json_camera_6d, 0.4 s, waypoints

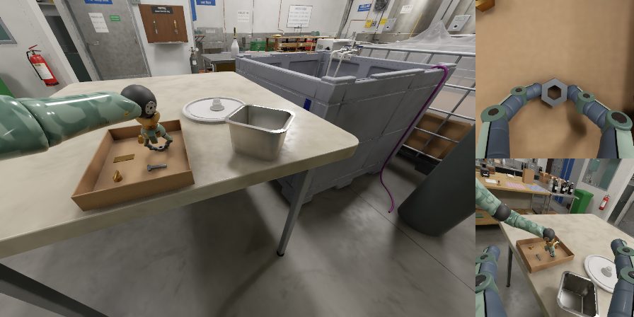R 203 -240 99, -96 -8 25, 21 -81 55, 83, tips 0 -49 96, 0 49 97. L -230 -34 503, -13 50 86, 94 -21 26, 18, tips 0 14 96, 0 -14 97. Camera 292, 0 -80 -60
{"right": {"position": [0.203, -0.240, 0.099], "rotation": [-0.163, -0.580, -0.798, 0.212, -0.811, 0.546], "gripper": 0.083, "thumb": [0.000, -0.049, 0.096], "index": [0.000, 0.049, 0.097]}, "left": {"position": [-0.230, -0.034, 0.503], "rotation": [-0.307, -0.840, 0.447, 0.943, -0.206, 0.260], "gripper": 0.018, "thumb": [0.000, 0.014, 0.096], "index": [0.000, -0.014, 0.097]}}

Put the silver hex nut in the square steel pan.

{"right": {"position": [0.202, -0.240, 0.099], "rotation": [-0.163, -0.580, -0.798, 0.212, -0.811, 0.546], "gripper": 0.083, "thumb": [0.000, -0.049, 0.096], "index": [0.000, 0.049, 0.097]}, "left": {"position": [-0.228, -0.059, 0.478], "rotation": [-0.307, -0.840, 0.447, 0.943, -0.206, 0.260], "gripper": 0.003, "thumb": [0.000, 0.007, 0.093], "index": [0.000, -0.004, 0.093]}}
